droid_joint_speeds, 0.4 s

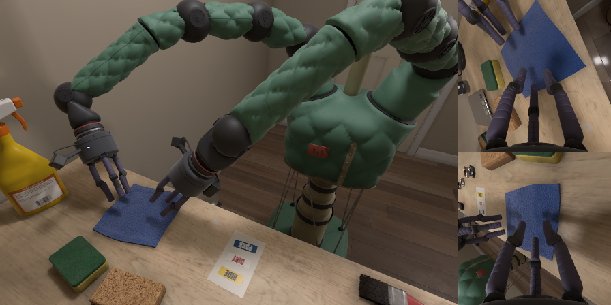R joints 36 55 7 46 24 71 96, 646 -438 928, 25 60 -76, 65 -69 -32, 34. L joints -31 78 -10 74 22 16 93, 623 -324 927, 27 -58 -77, -95 -2 -32, 34. Torso joints 265. Camera 894 -18 1352, -72 -36 -59, -45 89 1

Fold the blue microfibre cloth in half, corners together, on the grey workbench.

[0.00, 0.14, -0.02, -0.11, 0.01, -0.03, 0.03, 0.67, 0.06, 0.12, 0.00, -0.14, 0.08, 0.06, -0.15, 0.67, 0.000]
